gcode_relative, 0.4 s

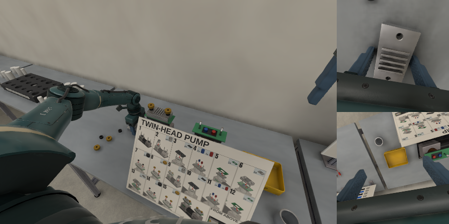R 394 -136 477, 0 0 -100, 0 100 0, 110. L 517 459 14, -1 0 -100, 100 5 -1, 69. Base. Head 29 40. Camera 104 41 609, 67 37 -64, 48 -88 0

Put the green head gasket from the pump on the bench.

T2 G91 G1 X0.1 Y-0.4 Z52.3
